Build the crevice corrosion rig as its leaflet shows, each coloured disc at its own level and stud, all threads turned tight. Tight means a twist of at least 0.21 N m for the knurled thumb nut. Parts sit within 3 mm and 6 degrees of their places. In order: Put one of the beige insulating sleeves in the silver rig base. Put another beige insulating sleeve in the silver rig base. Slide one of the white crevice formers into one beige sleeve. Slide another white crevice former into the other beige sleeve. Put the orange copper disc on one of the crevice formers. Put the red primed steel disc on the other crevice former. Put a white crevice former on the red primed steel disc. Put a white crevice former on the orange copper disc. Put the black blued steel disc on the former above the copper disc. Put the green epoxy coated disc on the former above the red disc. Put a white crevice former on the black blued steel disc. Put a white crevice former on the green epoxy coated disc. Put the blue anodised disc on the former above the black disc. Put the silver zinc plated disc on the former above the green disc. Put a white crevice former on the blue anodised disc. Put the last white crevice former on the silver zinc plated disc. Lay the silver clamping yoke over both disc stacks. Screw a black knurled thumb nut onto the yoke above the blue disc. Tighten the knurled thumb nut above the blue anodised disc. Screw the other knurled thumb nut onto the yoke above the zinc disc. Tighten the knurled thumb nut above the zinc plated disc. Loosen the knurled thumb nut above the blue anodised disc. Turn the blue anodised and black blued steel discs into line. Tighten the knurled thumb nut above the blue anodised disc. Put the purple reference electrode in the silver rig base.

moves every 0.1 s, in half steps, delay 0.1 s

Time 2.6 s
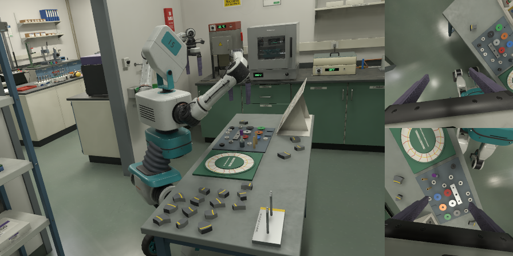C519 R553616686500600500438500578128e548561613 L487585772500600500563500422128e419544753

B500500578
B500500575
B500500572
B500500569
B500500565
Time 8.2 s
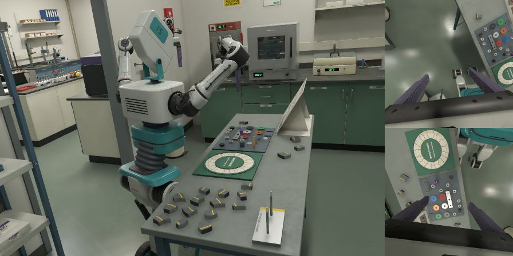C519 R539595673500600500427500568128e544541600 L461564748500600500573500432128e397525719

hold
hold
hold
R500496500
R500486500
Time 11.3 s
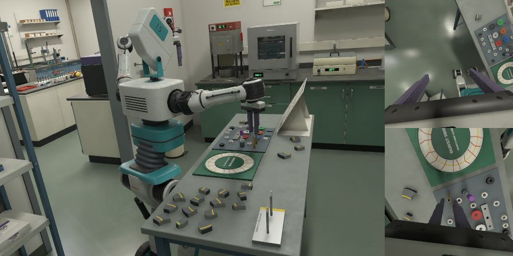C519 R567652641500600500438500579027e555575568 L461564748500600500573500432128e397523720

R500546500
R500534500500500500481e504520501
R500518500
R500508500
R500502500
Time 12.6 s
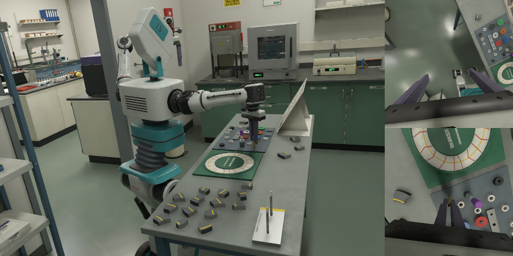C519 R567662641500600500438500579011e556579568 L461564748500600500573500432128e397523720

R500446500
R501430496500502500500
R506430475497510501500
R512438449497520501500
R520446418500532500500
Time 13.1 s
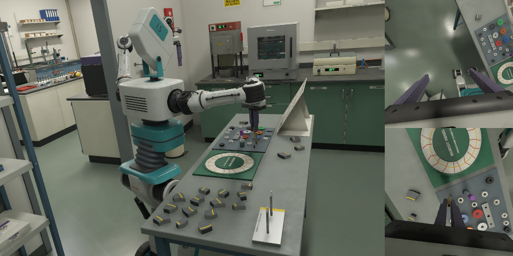C519 R568645637500600500442500582011e555577565 L461564749500600500573500432128e397523720

R525456392500538500500
R525464380498540499500
R522470375497540501500
R518474373497540501500e447562443
R513478376497540501500e450554452
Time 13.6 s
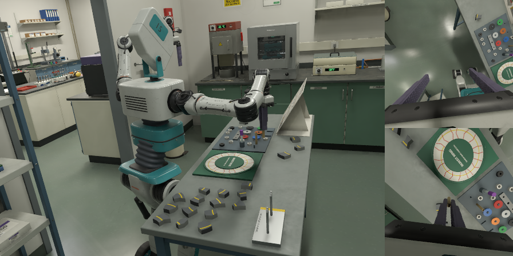C519 R574634606500600501475499597011e542588544 L461564748500600500573500432128e397523720

R508484391496536501500e454530460
R504488404496530501500e452502459
R503488408496528499500e450488460
R501488395498532499500e440484457
R497488381500538500500e430480456
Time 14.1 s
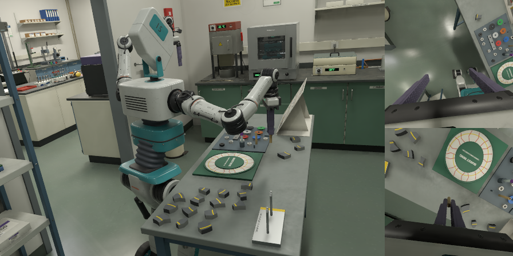C519 R575630575500600501510500599011e524594529 L461564749500600500573500432128e397523720

R491488373500540500500e420464455
R487490372498540499500e416448462 Le503502499
R483490372498540499500e417440471
R478490373498540499500e416424481
R474494374498540499500e423418492 L500502500
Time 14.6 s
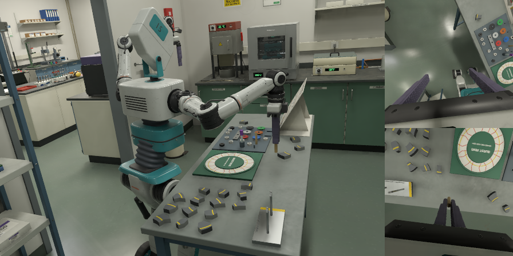C519 R571627539499600501547500588011e501579520 L461564748500600500573500432128e397523720

R471494377498540499500e440446497
R466498378498540499500
R463502376498540499500
R458504379498542499500
R455508386498538499500
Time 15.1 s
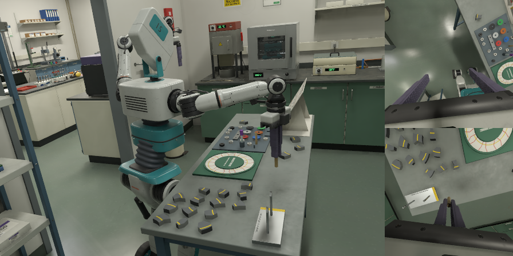C519 R561626505500600501578499563011e488572519 L461564748500600500573500432128e397523720

R458512402497528501500
R465516419497516501500
R476520446497506501500e497516497
R485520468500502500500
R494514485
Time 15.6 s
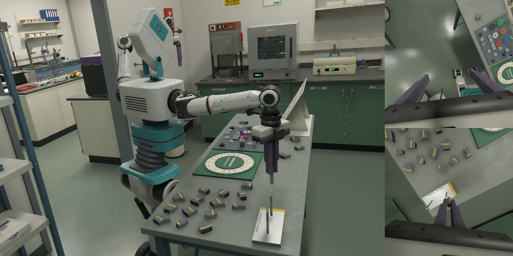C519 R552631486500600501586500551011e486574519 L461564748500600500573500432128e397523720

hold
R500500500
R500500500
hold
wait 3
R499508497
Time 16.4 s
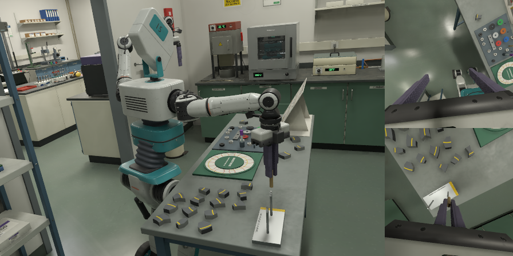C519 R552631485500600501586500551011e486575518 L461564748500600500573500432128e397523720

R497516497498500499500
R497522497
R499526497
R501542498
R500558500
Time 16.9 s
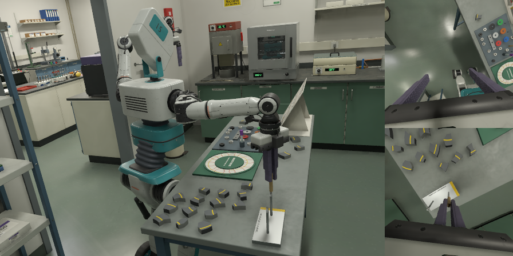C519 R551636484500600500586500551011e485577518 L461564748500600500573500432128e397523720

R500570500
R500574500
R502568501
R502558501e501530498
R502538501e503524499
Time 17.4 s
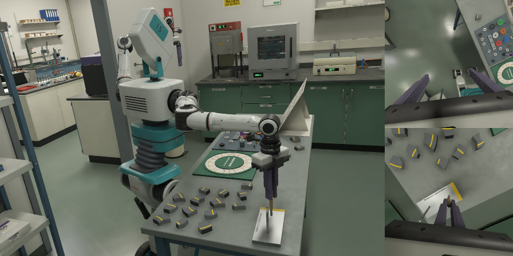C519 R551654484500600500586500551011e484584517 L461564748500600500573500432128e397523720

R502518501
R502506501
hold
hold
R502500501500500500517
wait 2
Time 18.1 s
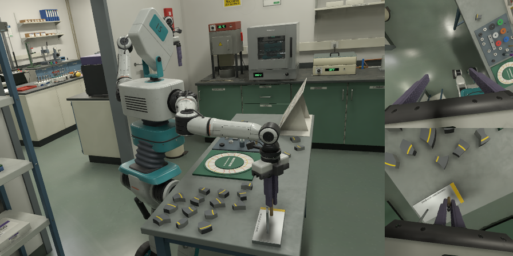C519 R551660484500600500586500551011e484587517 L461564748500600500573500432128e397523720

hold
hold
hold
hold
hold
R498484499
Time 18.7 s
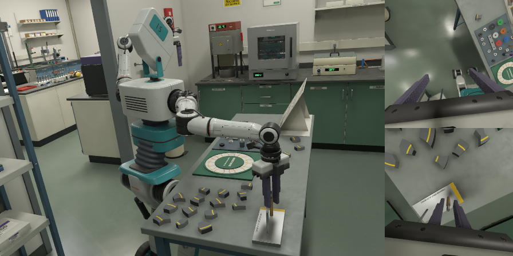C519 R552660484500600500586500551028e484587517 L461564748500600500573500432128e397523720

R498466499502500501500
R499444502
R501428503
R506428515
R512438533e501476503
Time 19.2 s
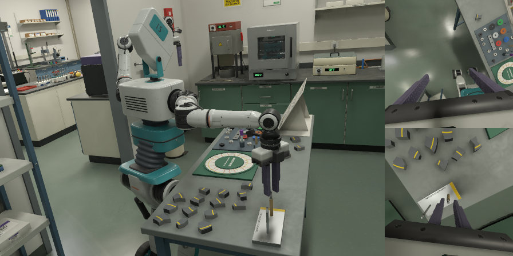C519 R552646485500600500586500551028e484582518 L461564748500600500573500432128e397523720

R526454569e504484501
R535468600e506486502
R540480616e512488502
R537488624e525492502
R537492626e533494502
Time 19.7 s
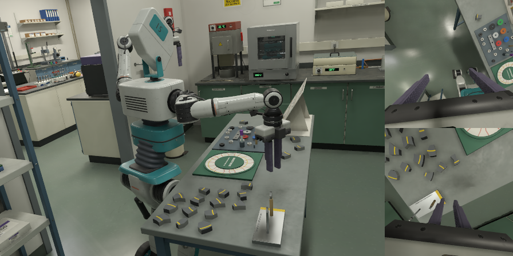C519 R561636512500600500586500551028e487576518 L461564748500600500573500432128e397523720

R534496627e537496504
R534500629e547500505
R529502629
R525504628
R523506630 L500500500
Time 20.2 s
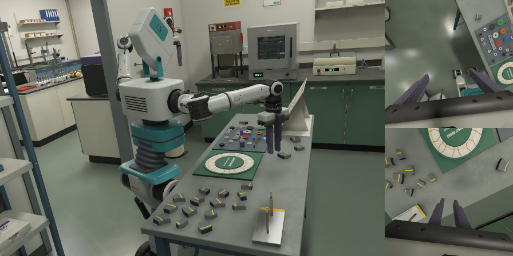C519 R569635544500600499586501551028e497575520 L461564748500600500573500432128e397523720

R520508631e575510520
R519508630e582516527
R515508629e586518534
R513510628
R510512630
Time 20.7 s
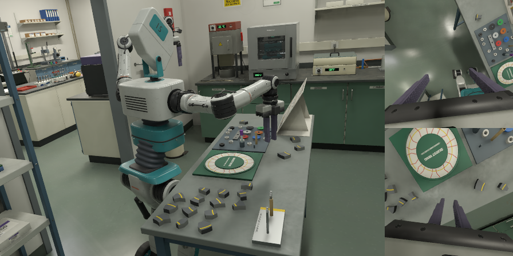C519 R575638584500600499586501551028e524578529 L461564748500600500573500432128e397523720

R506514630
R504516630
R500518628
R498518628
R496520629
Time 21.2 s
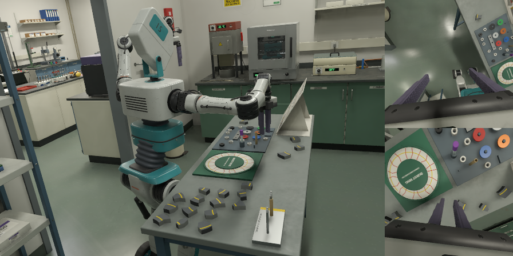C519 R575642619499600500586501551028e548589551 L461564748500600500573500432128e397523720

R492522628
R490526621e542528602
R491526606
R493526586
R493526559
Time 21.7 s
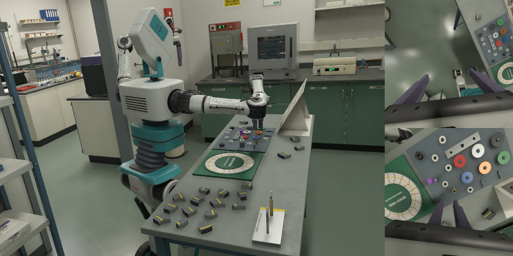C519 R573649650499600499586501551028e559597579 L461564748500600500573500432128e397523720

R495524534
R499516516
hold
R500502500
hold
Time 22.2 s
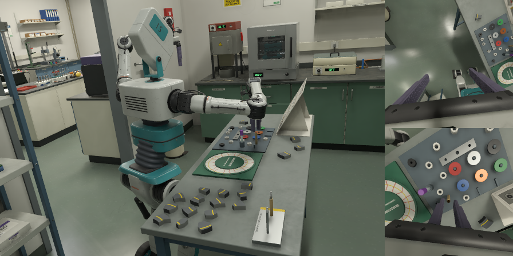C519 R573653655500600500586500551028e560599583 L461564748500600500573500432128e397523720

hold
hold
R499508497
R499518497
R501524498
R501526498
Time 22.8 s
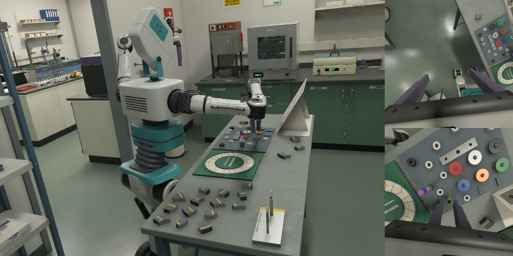C519 R572655655500600500586500551028e559600582 L461564748500600500573500432128e397523720

R498530499
R498528499501500498480
R500518500
R500508500500500500500
hold
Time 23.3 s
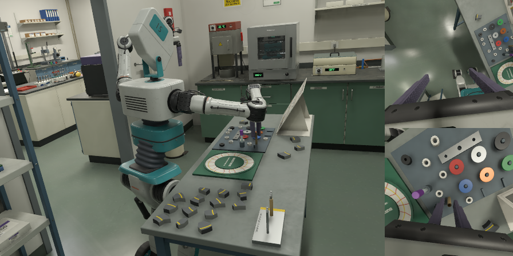C519 R572662655500600500586499551022e559602581 L461564748500600500573500432128e397523720

hold
hold
R500500500500500500496
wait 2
R500488500
R500470500
R500448500
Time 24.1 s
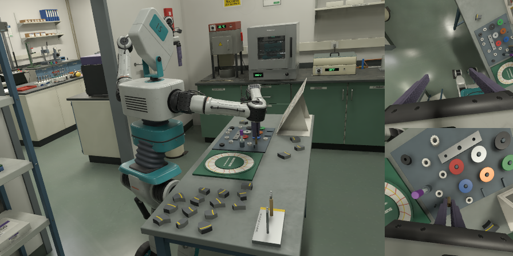C519 R572661655500600500586500551011e559602581 L461564748500600500573500432128e397523720

R499434496
R501432479500502500500
R504442455499504502500
R506452422499506502500
R505458394500506500500
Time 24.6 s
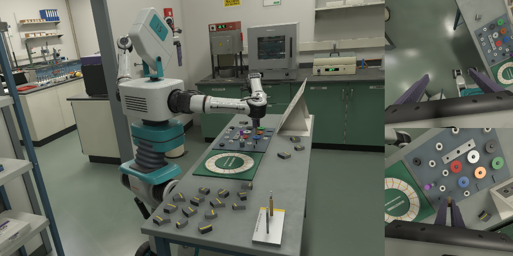C519 R573645650500600501587500550011e559596578 L461564749500600500573500432128e397523720

R503466381500508500500
R502474377497508501500
R500478376497508501500
R499480375497508501500
R497482375499508502500
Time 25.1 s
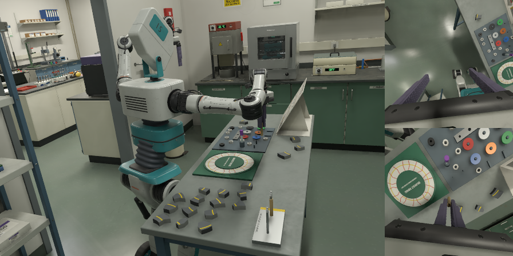C519 R573635614501600501590499543011e543586544 L461564748500600500573500432128e397523720

R495482374499506502500e415468420
R493484374497506501500
R492486375497508501500
R490488375498508499500
R488490376500508500500
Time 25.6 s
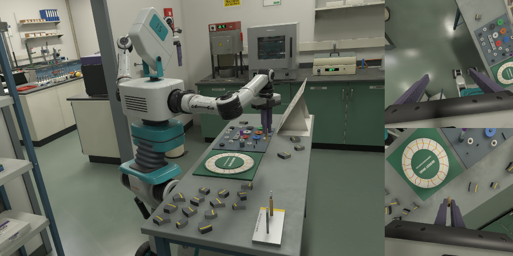C519 R572631583500600500593500537011e522579528 L461564748500600500573500432128e397523720

R484490375499508502500e413470471
R482490376497508501500
R482490376498508499500
R480492376498508499500
R478494375498508499500
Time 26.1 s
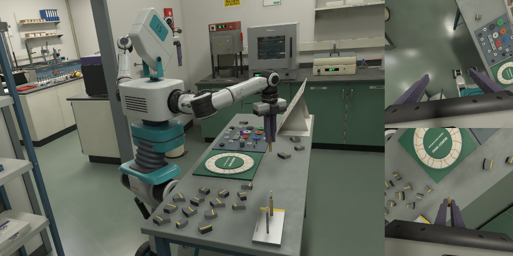C519 R566628545500600501596500529011e495573520 L461564748500600500573500432128e397523720

R475496376498508499500e456506494
R473496377497508501500e466510495
R473498377497508501500
R470498379497506501500
R466500378498506499500
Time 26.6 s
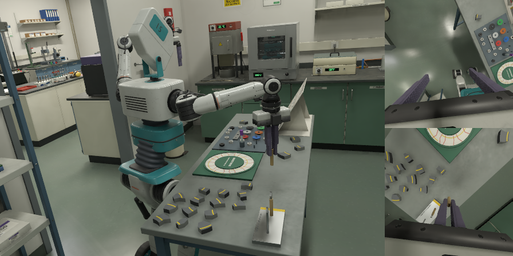C519 R559627511500600501598500522011e485574519 L461564748500600500573500432128e397523720

R466500379496508499500
R466502379496508501500
R463506381497508501500
R463510387498508499500
R468512403
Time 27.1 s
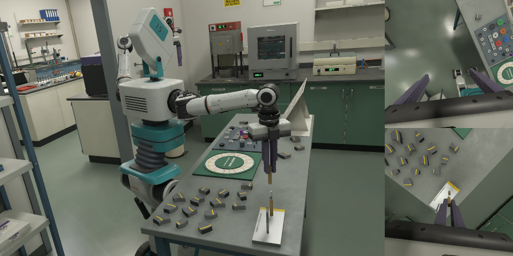C519 R549628481500600501599500516011e486573519 L461564748500600500573500432128e397523720

R475514420496502501500
R484516444
R490518467
R497512484
R502506494
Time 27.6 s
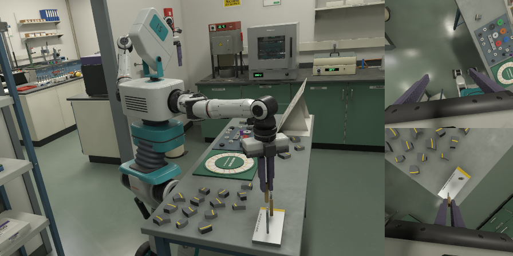C519 R542632461500600500599500513011e495575519 L461564748500600500573500432128e397523720

hold
hold
hold
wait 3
R501504498
R501510498502500501500
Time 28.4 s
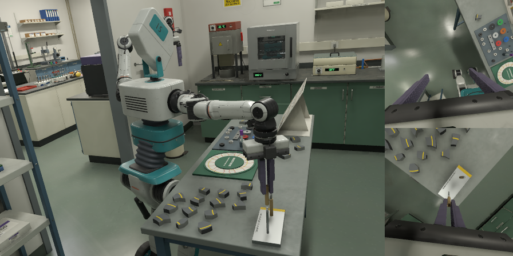C519 R542632461500600500599500513011e495575519 L461564748500600500573500432128e397523720

R501516498
R501522498
R501538498
R500556500
R500568500e487542494
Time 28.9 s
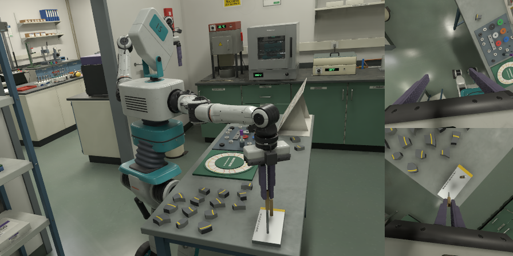C519 R542638461500600501599500513011e496578519 L461564748500600500573500432128e397523720

R500574500
R500570500
R502558501
R500538500
R500518500
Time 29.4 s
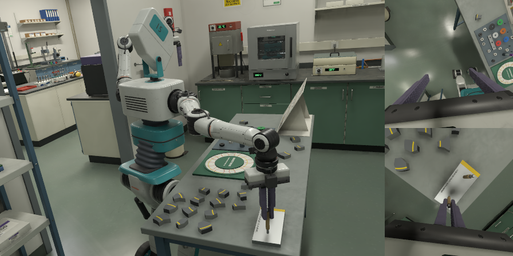C519 R542657461500600501599500513011e494589518 L461564748500600500573500432128e397523720

R500506500
hold
hold
R500500500500500500517
hold
hold
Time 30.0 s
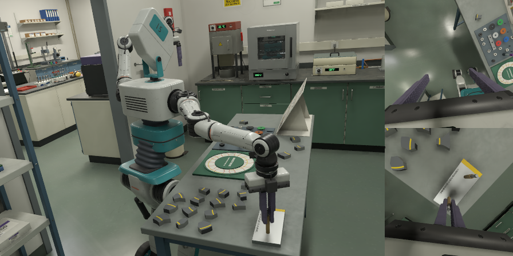C519 R542660461500600501599500513017e494590518 L461564748500600500573500432128e397523720

hold
hold
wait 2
R501484498
R501468498498500499500
R500444500
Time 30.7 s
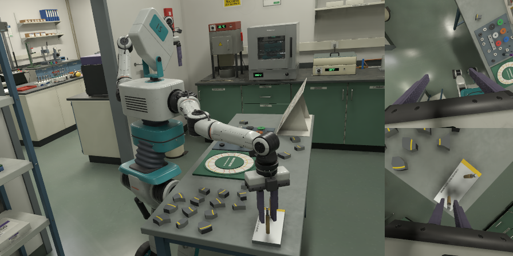C519 R543657460500600500599500513028e495589518 L461564748500600500573500432128e397523720

R501428504500500500510
R506430515
R515440530
R528452562e475480498
R542462591e472490497
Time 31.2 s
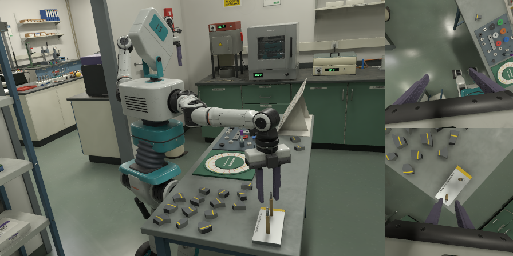C519 R545640466500600500599500513038e492580518 L461564748500600500573500432128e397523720

R546470610e475492498
R548476619e485492499
R546482622e496494501
R544486624e504498501
R539490624
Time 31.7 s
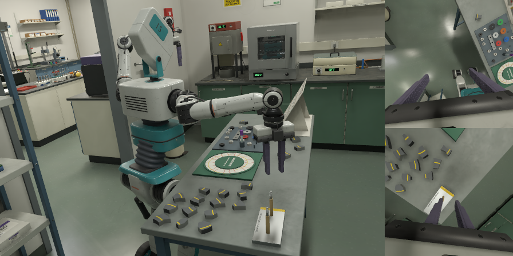C519 R558633497500600499599500513038e486577518 L461564748500600500573500432128e397523720

R536492628
R534492629
R531494630e537500504
R527496631e547506505
R523498630
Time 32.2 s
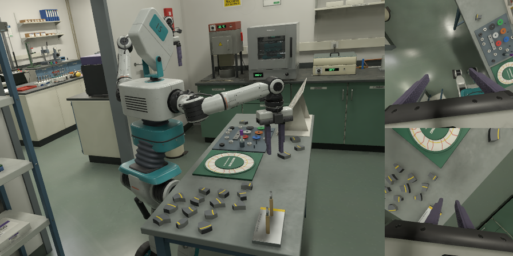C519 R568630535500600499599500513038e496576519 L461564748500600500573500432128e397523720

R519500630
R514500631
R512502632
R508504631e577512527
R502504629e580520532
